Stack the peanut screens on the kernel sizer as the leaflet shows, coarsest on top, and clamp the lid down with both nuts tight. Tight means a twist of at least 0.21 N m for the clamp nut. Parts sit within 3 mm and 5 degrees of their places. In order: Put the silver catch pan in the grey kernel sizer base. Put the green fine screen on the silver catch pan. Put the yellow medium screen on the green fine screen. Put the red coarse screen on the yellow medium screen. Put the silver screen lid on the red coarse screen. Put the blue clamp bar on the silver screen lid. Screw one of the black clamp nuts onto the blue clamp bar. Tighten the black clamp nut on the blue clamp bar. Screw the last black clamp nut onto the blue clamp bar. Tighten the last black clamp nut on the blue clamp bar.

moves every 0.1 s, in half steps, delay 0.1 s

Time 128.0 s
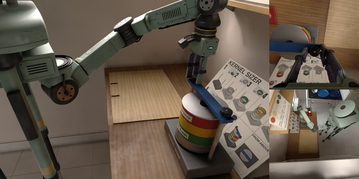C533 R554577396500600500457500590039e490551449

R500498500499380498500
R500498500499380498500e488484499
R500500500500378500500
R500502500500376500500e501504502
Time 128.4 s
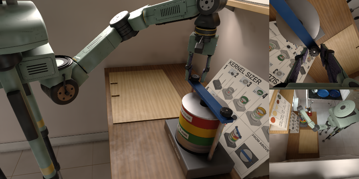C533 R554577396500600500403500523039e487546448

R500498500500380500500e501504502
R500500500499380498500e504506503
R500500500500376500500
R500500500500378500500e499504503
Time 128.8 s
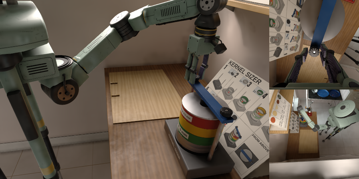C533 R554577396500600500421500439039e487546448

R500500500500378500500
R500502500500378500500e501504502
R500500500500380500500e504506503
R500500500499378498500e504506503
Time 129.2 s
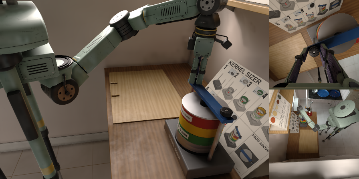C533 R554577396500600500497500400039e487547448

R500500500500378500500e500500500
R500500500500378500500e499498498
R500500500500378500500e499498498
R500500500500378500500e500500500
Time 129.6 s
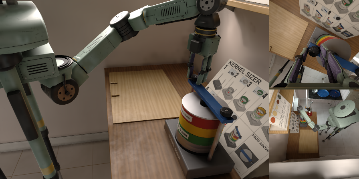C533 R554577396500600500575500434039e487546448

R500500500500376500500e503504501
R500500500500376500500e500498500
R500500500500380500500
R500498500500386500500
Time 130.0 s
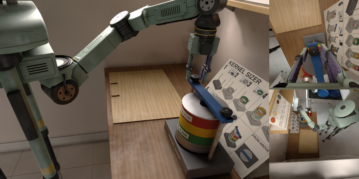C533 R554577396500600500598500518039e486545448

R500498500500428500500
R500500500500472500500
hold
hold
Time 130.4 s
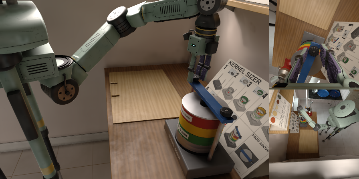C533 R554577396500600500587500549039e485542447

R500500500500504500461
R500500500500512500500
R500500500500552500500
R500500500500596500500
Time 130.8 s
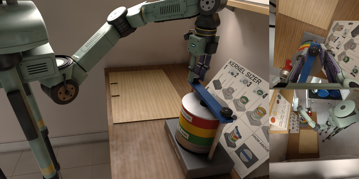C533 R554577396500600500594500534030e485543448

R501500502500618500500e522538509
R503500501500624500500
R503500501500622500500
R503500501500620500500
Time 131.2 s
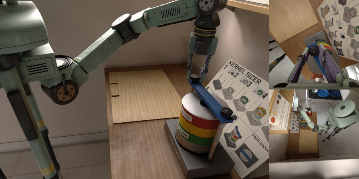C533 R554577396500600500587500450029e489551449

R503500501500622500500
R503500501500624500500
R504500500500622500500e510512497
R504500498500622500500
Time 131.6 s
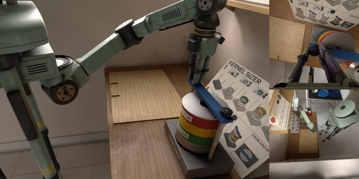C533 R554577396500600500515500401029e492555449

R504500498500620500500
R504500498500622500500e507508496
R504500498500620500500e501500497
R503500496500622500500e499498498
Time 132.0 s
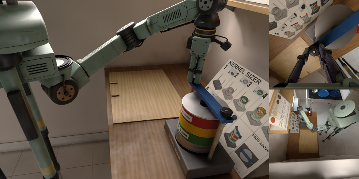C533 R554577397500600500434500425029e493557449

R503500496500626500500e501498497
R501500497500622500500e502500499
R501500497500622500500e502500499
R501500497500624500500e502500499
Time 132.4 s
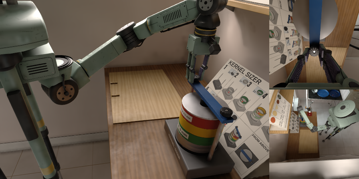C533 R554577397500600500400500505029e493557449

R501500497500622500500e501500497
R501500497500624500500e499500498
R499500498500620500500e500500500
R499500498500622500500e500498500
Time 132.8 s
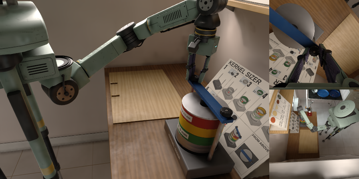C533 R554578396500600500441500581029e493557449

R499500498500622500500e500498500
R499500498501622502500e503500496
R500500500501622502500e501498497
R500500500500614500500e500500500
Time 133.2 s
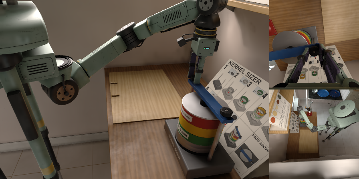C533 R554578396500600500525500597029e493557449

R500500500500574500500
R500500500500530500500
hold
hold
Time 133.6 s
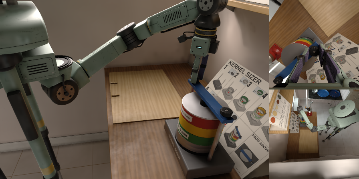C533 R554578396500600500556500583029e494557449

R500500500500498500510
R500500500500488500500
R500500500500448500500
R500500500500404500500
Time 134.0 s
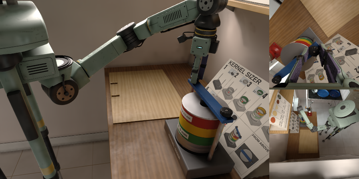C533 R554578396500600500542500591039e493557449

R500500500500382500500
R500500500500380500500
R501500502500378500500
R501498502500378500500e479464497
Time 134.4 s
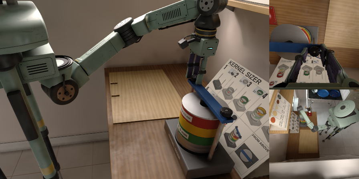C533 R554578396500600500457500590039e490551449

R500498500500380500500
R498498501500376500500e488484499
R500500500499380498500
R501502502499378498500e499502503
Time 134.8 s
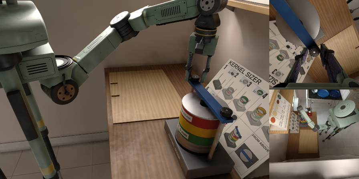C533 R554578396500600500403500525039e487546448

R500500500500376500500
R499500498500380500500e504504500
R500498500500380500500e503502501
R500500500500376500500e504508503
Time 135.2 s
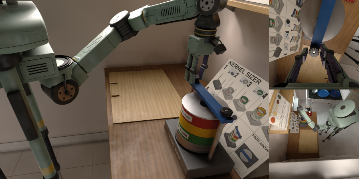C533 R554577396500600500420500440039e487547448

R501500502500376500500e497498499
R500500500500378500500e500502500
R500500500500378500500e497496499
R500502500500380500500e500500500
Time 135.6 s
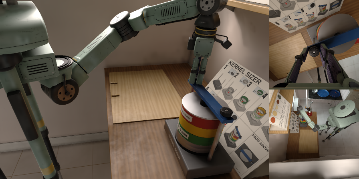C533 R554578396500600500498500400039e487547448

R500500500500380500500e501504502
R500500500500378500500e503504501
R500500500500378500500e500500500
R500500500500378500500e500498500
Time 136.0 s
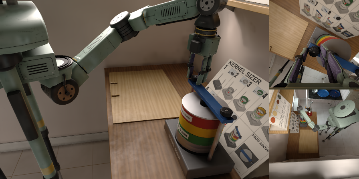C533 R554578396500600500576500435039e487547449

R500500500500378500500e500498500
R500500500500376500500e499498498
R500500500500378500500
R500500500500386500500
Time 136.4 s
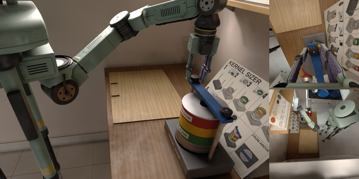C533 R554578396500600500598500517039e486546448

R500498500500426500500
R499500498500472500500
R500500500
hold
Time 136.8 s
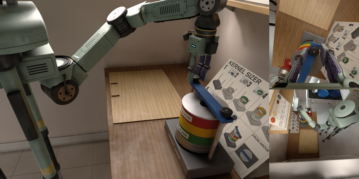C533 R554578396500600500587500549039e484542447

R500500500500502500461
R500500500
R500500500500512500500
R500500500500552500500e513520507
R501500502500596500500
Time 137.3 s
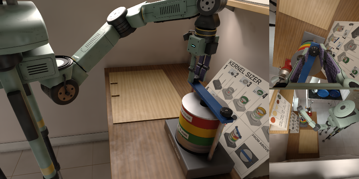C533 R554578396500600500591500542030e486544448

R501500502500618500500
R503500501500620500500
R503500501500622500500
R503500501500620500500
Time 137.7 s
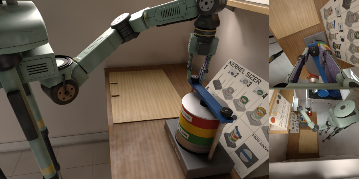C533 R554578396500600500592500460029e489551449

R503500501500622500500
R503500501500622500500e521532498
R504500498500620500500e510514497
R504500498500620500500
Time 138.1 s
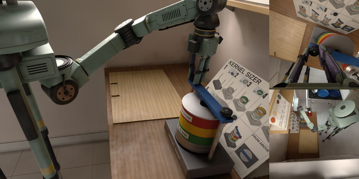C533 R554578396500600500526500403029e492556450

R504500498500622500500e501498497
R504500498500624500500e497494499
R504500498500620500500
R503500496500624500500e499496498
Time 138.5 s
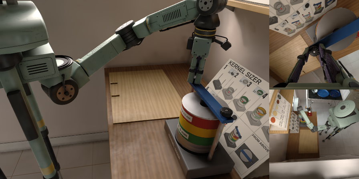C533 R554578397500600500442500418029e493556449

R503500496500624500500
R501500497500624500500e497498499
R501500497500622500500e497498499
R501500497500622500500e500500500
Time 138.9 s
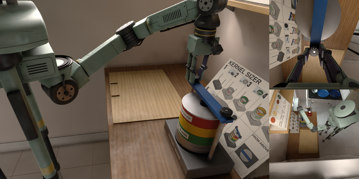C533 R554578397500600500400500493029e492556449

R501500497500624500500e500496500
R501500497500622500500
R499500498500622500500e501496497
R499500498500620500500e499498498
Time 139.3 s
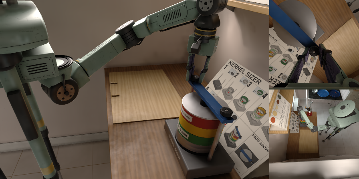C533 R554578396500600500432500574029e493556449

R499500498500624500500e501496497
R499500498501622502500e499498498
R500500500501622502500
R500500500501612502500
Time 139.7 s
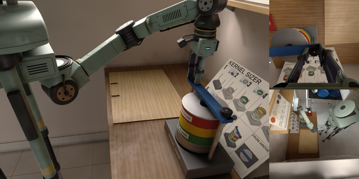C533 R554578396500600500516500599029e493556449

R500500500500572500500e506508499
hold
R500500500500504500500
hold
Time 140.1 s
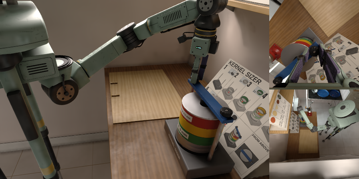C533 R554578396500600500555500583029e494557449

R500500500500500500510
R500500500500498500500
R500500500500488500500
R500500500500448500500
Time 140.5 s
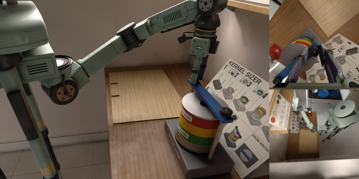C533 R554578396500600500552500585039e493557449

R500500500500406500500
R500500500500384500500
R500498500500380500500
R501500502500380500500
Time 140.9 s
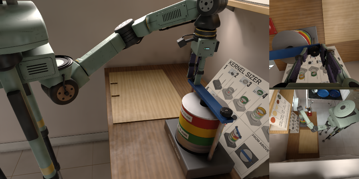C533 R554578396500600500480500598039e491553449

R500500500500378500500
R500500500500380500500
R500498500499378498500e486478498
R500498500499380498500e491486500
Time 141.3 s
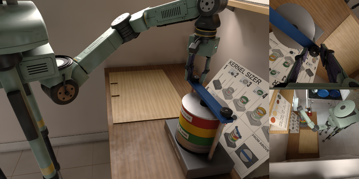C533 R554578396500600500412500547039e488547449

R498500501500380500500e498498501
R500502500500382500500e498500501
R500502500500380500500e500502500
R500498500500378500500e497498499
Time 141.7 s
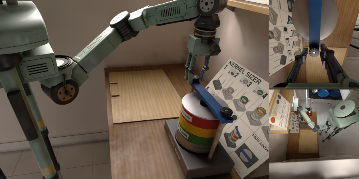C533 R554578396500600500408500461039e487547449

R500498500500382500500e503504501
R500500500500382500500e498498501
R500502500500380500500e501504502
R500500500500380500500e497498499
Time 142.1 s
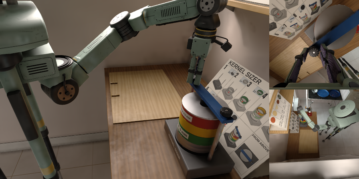C533 R554578396500600500471500404039e487547449

R502500499500390500500e503504501
R501500502502428499500e505508502
R500500500500472500500
hold
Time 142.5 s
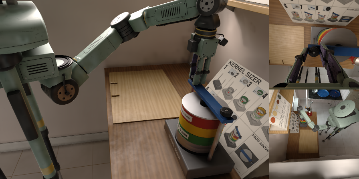C533 R554578396500600500524500403039e488548449

hold
R500500500500502500461
R500500500500512500500
R500500500500550500500
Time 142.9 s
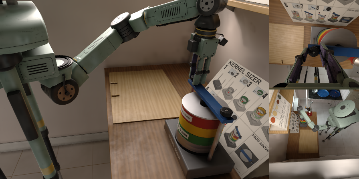C533 R554578396500600500521500402032e488548449

R500500500500590500500
R502500499500610500500
R502500499500616500500
R502500499500614500500
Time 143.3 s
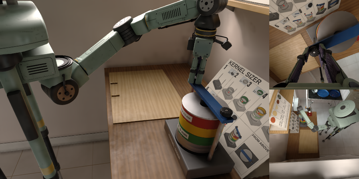C533 R554578396500600500450500413029e491553449

R502500499500612500500
R502500499500614500500e504508500
R502500499500614500500
R502500499500616500500e496498502
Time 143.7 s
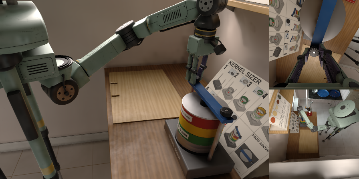C533 R554578396500600500403500478029e493556449

R502500499500612500500e496494500
R502500499500594500500
R502500499500578500500
R502500499500560500500e502502499
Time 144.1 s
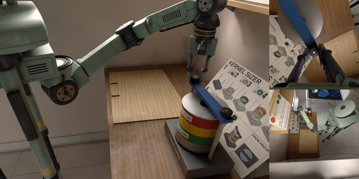C533 R554578396500600500411500546029e493557449

R502500499500548500500e493486499
R502500499500538500500
R502500499501528502500
R502500499500516500500
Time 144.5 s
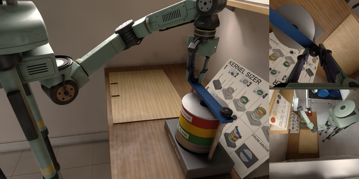C533 R554578396500600500427500568029e492555449

R502500499500506500500
hold
hold
R502500499500502500526
hold
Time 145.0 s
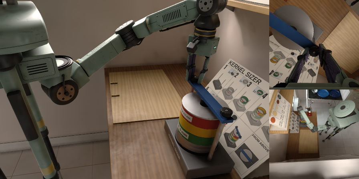C533 R554578396500600500429500570029e492556449

hold
hold
hold
hold
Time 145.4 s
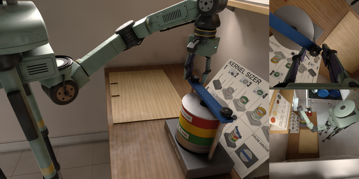C533 R554578396500600500429500571055e492556449

hold
hold
R500492500
R500476500
R493460508500496500500
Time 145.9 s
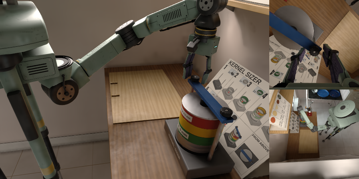C533 R554576396500600500429500571055e492554448

R482450522500492500500e474460502
R467456546500486500500e454458525
R452470569500478500500e440472550
R442484580500474500500e433488562
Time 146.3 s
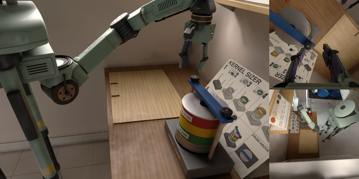C533 R548567405501600500422500563055e484548454

R441490583501472502500e429492560
R444490577501474502500e431492550
R451490567501478502500e437492540
R460492554499482503500e448494530
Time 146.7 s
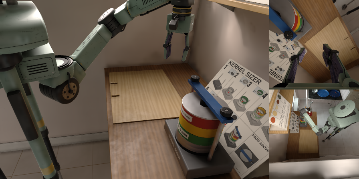C533 R536565421501600500412500547055e469546465

R474494538499488503500
R484498521501494502500
hold
hold
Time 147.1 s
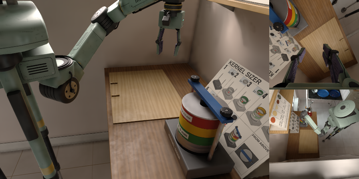C533 R532564426500600500409500542055e464545468

R502500499500500500500
hold
hold
hold
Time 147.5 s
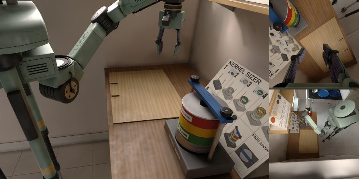C533 R532564426500600500409500542055e464545468

hold
hold
hold
hold
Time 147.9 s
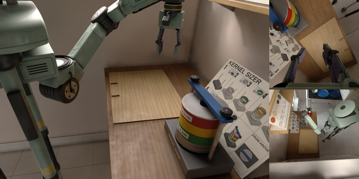C533 R532564426500600500409500542055e464545468

done
